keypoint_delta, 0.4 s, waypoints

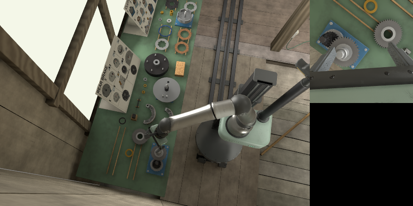R -35 1379 285, -34 92 -18, -49 0 87, 110. Base. Camera 2363, -1 93 36, 100 2 0

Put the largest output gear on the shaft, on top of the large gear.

R423600581529503503499505483 B500500500
